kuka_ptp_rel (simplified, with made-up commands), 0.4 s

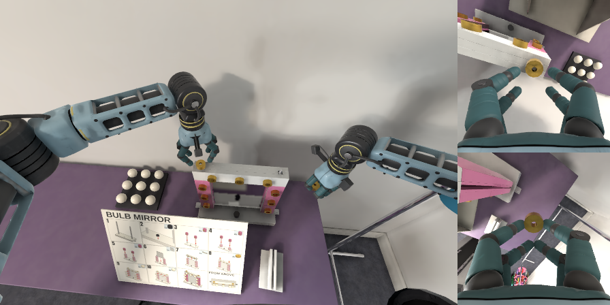R joints 60 72 -81 116 -107 77 -67, 402 -298 993, 1 0 -100, 38 -92 0, 24, tips 18 -20 130, 19 21 131, -19 8 127, -19 -8 127. L joints 81 26 -86 90 -98 90 164, 487 69 1076, 0 0 -100, -18 98 0, 41, tips 18 29 131, 19 -28 131, -19 -29 131, -19 29 131. Torso joints 854. Base. Head -2 52. Camera 129 -4 1547, 61 -2 -79, -4 -100 0

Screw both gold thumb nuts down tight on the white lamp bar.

R: PTP_REL {A1 6.72, A2 2.03, A3 5.48, A4 2.72, A5 8.10, A6 9.43, A7 -24.74}
R: GRIP(9.2)
L: PTP_REL {A1 -1.02, A2 0.00, A3 -0.66, A4 -0.19, A5 -0.92, A6 -1.14, A7 -0.07}
L: GRIP(40.9)
